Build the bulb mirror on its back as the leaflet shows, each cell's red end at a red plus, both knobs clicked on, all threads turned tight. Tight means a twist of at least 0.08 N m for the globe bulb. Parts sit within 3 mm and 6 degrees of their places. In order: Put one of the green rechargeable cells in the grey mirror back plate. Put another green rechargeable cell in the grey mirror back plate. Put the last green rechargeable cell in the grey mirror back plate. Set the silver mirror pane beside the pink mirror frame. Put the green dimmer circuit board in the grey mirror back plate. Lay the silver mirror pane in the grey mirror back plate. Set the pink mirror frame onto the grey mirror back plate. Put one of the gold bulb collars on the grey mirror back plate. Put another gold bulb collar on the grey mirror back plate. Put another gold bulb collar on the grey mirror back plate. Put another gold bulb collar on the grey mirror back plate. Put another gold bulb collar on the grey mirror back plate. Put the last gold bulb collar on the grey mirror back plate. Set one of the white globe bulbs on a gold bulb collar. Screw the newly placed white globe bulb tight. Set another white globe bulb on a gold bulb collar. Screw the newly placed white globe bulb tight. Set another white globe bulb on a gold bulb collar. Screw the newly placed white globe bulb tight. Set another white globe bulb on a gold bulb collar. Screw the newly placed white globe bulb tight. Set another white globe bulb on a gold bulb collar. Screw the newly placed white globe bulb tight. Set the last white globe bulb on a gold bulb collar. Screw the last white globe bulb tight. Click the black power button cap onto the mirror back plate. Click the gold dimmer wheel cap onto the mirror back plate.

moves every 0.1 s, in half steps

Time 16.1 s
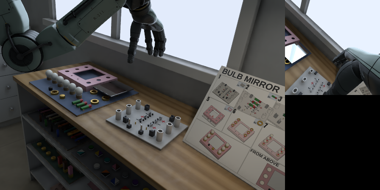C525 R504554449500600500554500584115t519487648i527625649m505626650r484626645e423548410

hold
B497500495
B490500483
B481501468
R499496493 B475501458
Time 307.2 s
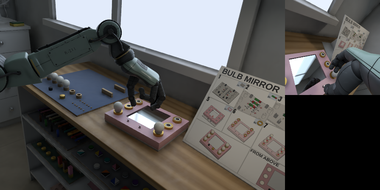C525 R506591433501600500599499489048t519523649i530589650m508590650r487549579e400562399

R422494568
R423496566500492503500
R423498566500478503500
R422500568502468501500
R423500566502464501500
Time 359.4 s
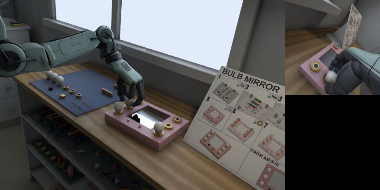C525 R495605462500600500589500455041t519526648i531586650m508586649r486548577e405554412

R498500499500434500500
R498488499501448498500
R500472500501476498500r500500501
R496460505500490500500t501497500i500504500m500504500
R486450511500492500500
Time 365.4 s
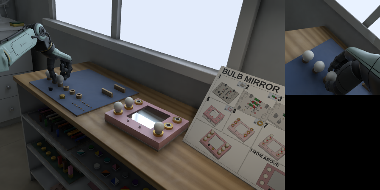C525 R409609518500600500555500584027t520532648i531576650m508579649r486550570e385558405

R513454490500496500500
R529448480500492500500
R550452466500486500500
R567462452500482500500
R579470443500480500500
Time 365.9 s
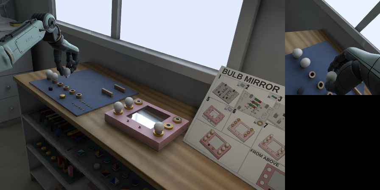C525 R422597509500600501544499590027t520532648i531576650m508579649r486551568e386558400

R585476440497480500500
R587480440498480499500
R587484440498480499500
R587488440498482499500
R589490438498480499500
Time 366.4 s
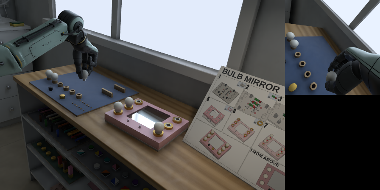C525 R446592492500600501526499597027t520532648i531576650m508579649r486551568e389558398

R589492438498480499500
R589494438498480499500
R587494440497480500500
R587496440497480500500
R589496438498480499500
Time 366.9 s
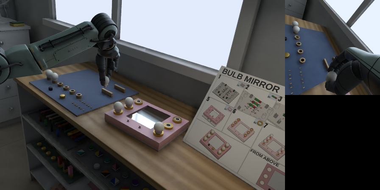C525 R471591474500600501506499600027t520532648i531576650m508579649r486551568e401557402

R589498438498480499500
R589498438497482500500
R589500438497482500500
R589502438498480499500
R587502440498480499500
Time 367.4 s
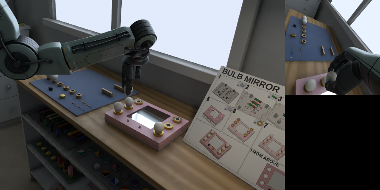C525 R496591457500600501486499599027t520532648i531576650m508579649r486551568e422551403

R589502438498480499500
R586504438500480500500
R579506443498482499500
R576506448498484499500
R566506453498486499500
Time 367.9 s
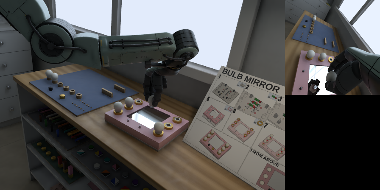C525 R519592441499600501469499595027t520532648i531576650m508579649r486551568e446537401

R557508461498488499500
R540506473498490499500
R517502488
R503500497
hold
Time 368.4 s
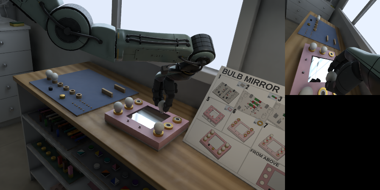C525 R526594436499600500463499593027t520532648i531576650m508579649r486551568e457527399

hold
hold
Re497510500
R500498500e497520500
Re497526500
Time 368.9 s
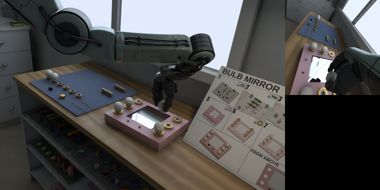C525 R525593436500600500463500593027t520532648i531576650m508579649r486551568e457529399

Re497530500
Rt502514497m499494498r500501499e500534500
Re500536500
Re500536500
Re502536501
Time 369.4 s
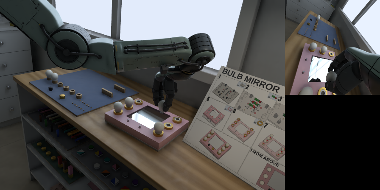C525 R525593436500600500463500593026t520532648i531576650m508579649r486552567e456539399

Re503532500
R500500500e503528500
Re503522500
Re502516501
R499502502
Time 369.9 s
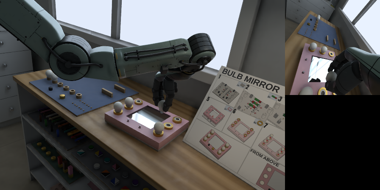C525 R525593436500600500463500593026t520532648i531576650m508579649r486552567e457547399

R499502502
hold
hold
R516506487500496500500
R530512478500494500500
R532516477500494500500
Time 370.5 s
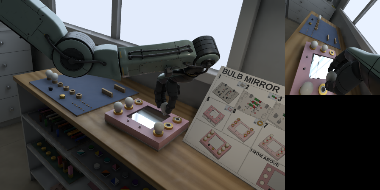C525 R529595433500600500461500592026t520532648i531576650m508579649r486552567e461543399

R525520482498494499500
R516522490498496499500
R507522495
R501514498501498498500
hold
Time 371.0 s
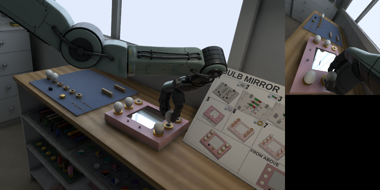C525 R533600430500600500458500591026t520532648i531576650m508579649r486552567e465537398

R500500500
hold
hold
R499506502
R497512500
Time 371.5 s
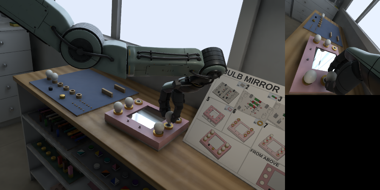C525 R532602431500600500457500591026t520532648i531576650m508579649r486552567e465537398

R497514500497500500500
R498514499
R500512500
R500508500
R500508500t500513497m500495499
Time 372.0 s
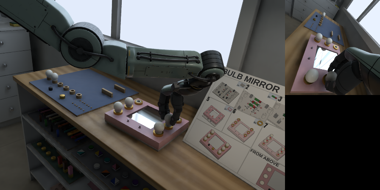C525 R532604430500600499457501590026t520532648i531576650m507579649r486552567e465537398

hold
hold
R500506500500524500500
R500506500500548500500
R500506500501556498500
R500506500501558498500
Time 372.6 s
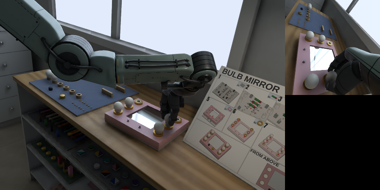C525 R532604430500600499485501599026t520533648i531576650m508579650r486552567e456548396

R500506500500566500500
R502506501500574500500
R500506500501574498500
R500506500501574498500
R501506498500574500500
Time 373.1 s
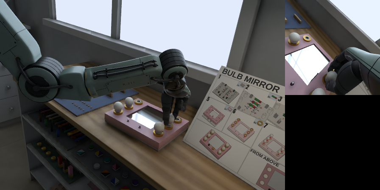C525 R532604431500600500550500587026t520533648i531576650m508579650r486552567e437563396

R501506498498570499500
R501506498498568499500
R500506497500566500500
R500506497498566499500
R500504497498566499500
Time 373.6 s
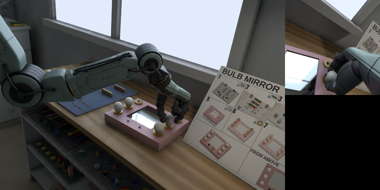C525 R532604431500600500592500538025t520533648i531576650m508579650r486552567e425569399

R500504497498566499500
R500504497498566499500
R498504496498566499500
R498504496500566500500
R498504496499568502500
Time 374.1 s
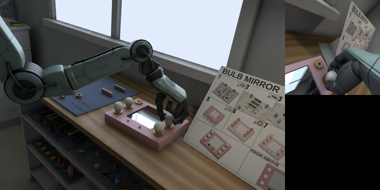C525 R533604431501600501597500476026t520533648i531576650m508579650r486552567e423569406

R498504496499570502500
R497504497497574500500
R497504497497576500500
R497504497499578502500
R497504497499580502500
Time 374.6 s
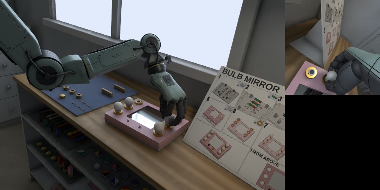C525 R533604431501600500558500418026t520533648i531576650m508579650r486552567e435561416

R497504497499574502500t499509498i499494499m500496499
R497502497499544502500t500503500i500498500m500499500
R497500497499514502500t500499500i500501500m500501500
hold
Ri500501500m500501500
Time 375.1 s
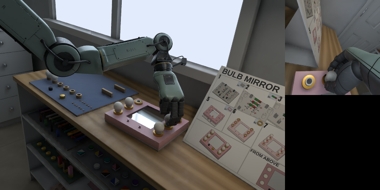C525 R533604430501600499526499403029t521531649i531578650m508579650r486552567e443553421

Rt500500499i500501500m500502500
Rt500498500i500503500m500504500
Rt499500500i499501500m500500499
Rt499497500i500503500m500502500
Rt499497500i500506499m500503500r500498504
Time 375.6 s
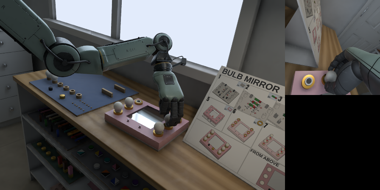C525 R532604430501600499526499403034t520529648i531581650m508582649r486552567e443554421

Rr500499506
Rr500499506
Rr500499507
Rr500499506
R500500500500480500500r500499505
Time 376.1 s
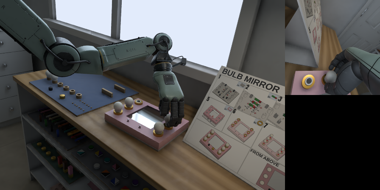C525 R533604431501600499528499404040t520526648i531586649m508585650r486549578e443554421

R500500500502446501500
R499500502500426500500
R498500499500422500500
R498500499500424500500
R500500500500424500500
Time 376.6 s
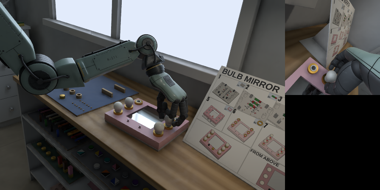C525 R532604431499600499583500445040t520526648i531586649m508585650r486549579e429565412

R500500500501428498500
R500500500501432498500
R498500499501434498500
R500500497503434500500
R501502498502436501500
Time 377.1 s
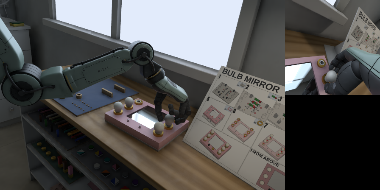C525 R532604431500600499600500507040t520526648i531586649m508585650r486549579e423570403

R500502500502436501500
R500500500503436500500
R501498498503436500500
R501500498502436501500
R501500498502434501500
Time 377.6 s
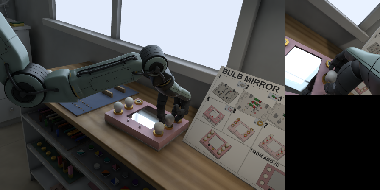C525 R532604431500600499576501565040t520526648i531586649m508585650r486549579e428568398

R500500500502432501500
R500498500502430501500
R500498500502428501500
R500500500500426503500
R501500498500426503500
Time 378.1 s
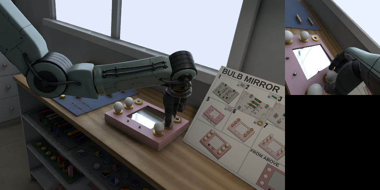C525 R532605431501600499517501599040t520526648i531586649m508585650r486549579e445558395

R500498500500430503500
R500498500500438503500
R500498500502444501500
R500498500500446500500
R499498502499460502500
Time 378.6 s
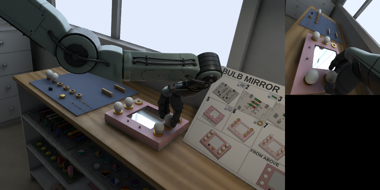C525 R533605431501600500461500592040t520526648i531586649m508585650r486549579e462541397

R500498503499482502500
R500498500
Ri499501500
R498498499500502500500t500503500i499498500m500497500
R500500500t500505500i500497500m500496500
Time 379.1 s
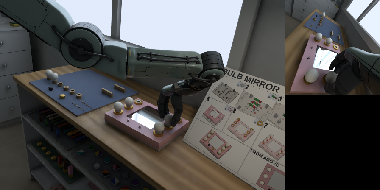C525 R532604431500600500458500591038t520528648i530585649m508584650r486549579e465537398

Rm500496500
R500500500t500504500i500497500m501496500
Rt499499500i500497500m501496500
Ri500497500m500496500
Ri500497501m499500500
Rt500499500i500497501m500501500
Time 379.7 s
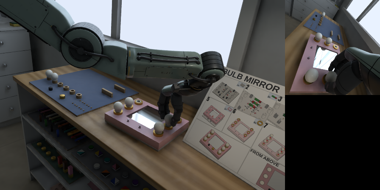C525 R532604431500600500458500591031t519529649i531580650m508578650r486549579e465537398

Ri500496500
Ri500494500
Ri500494500
Rt500505499i499498499m500498499
Rt501510498i499496498m500496498r500500497
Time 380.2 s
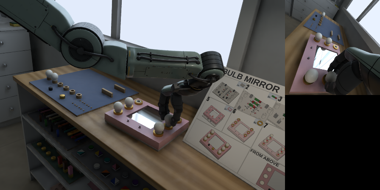C525 R532604431500600499458501591029t519530648i531576650m508579649r486549579e465537398

Rt501513497i499495497m499494498
R501500498500514500500t501509498i499495498m499496499r500500496
R500498500500538500500t501508499r500500497
R500498500500552500500i499494499r500500497
R500498500501554498500t501509499m500496499r500500497
